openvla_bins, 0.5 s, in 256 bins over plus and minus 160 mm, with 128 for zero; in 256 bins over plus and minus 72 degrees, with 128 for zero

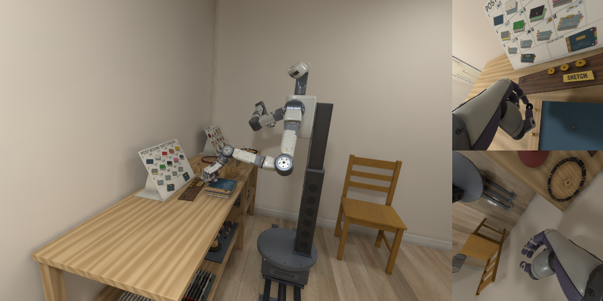R 456 -249 2112, 88 45 -16, -30 78 55, 13, tips 15 33 124, 24 61 125, 7 61 125, -10 40 66, -21 39 59. L -98 193 1317, -5 97 25, 95 -2 30, 5, tips 18 -32 107, 18 -59 108, 7 -45 62, -10 -42 56, -22 -42 51. Base. Camera 590, 5 -97 -25

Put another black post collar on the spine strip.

128 128 128 128 128 128 35 128 128 128 128 128 128 128 128 128 128 128 128 128 128 128 127 143 132 128 128 128 0 128 128 128 128 128 128 128 128 128 128 128 128 128 128 128 128 128 128
